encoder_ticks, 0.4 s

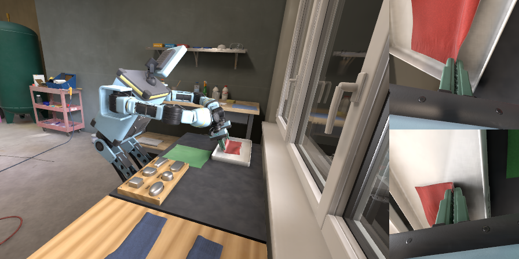R joints 120 7 -98 68 -114 70 -21, 675 -12 30, 43 -1 -90, -90 2 -43, 3. L joints 122 36 -100 86 66 -63 -34, 676 210 29, 44 0 -90, -90 3 -44, 2. Torso joints 299. Base. Camera 785 -1138 488, -25 92 -30, 96 29 7
3418,2127,929,2825,747,2843,1811,3,3433,2454,911,3026,2803,1328,1663,2,299,0,0,2048

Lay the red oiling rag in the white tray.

3417,2124,929,2821,748,2843,1809,24,3433,2454,912,3024,2803,1329,1662,24,299,0,0,2048
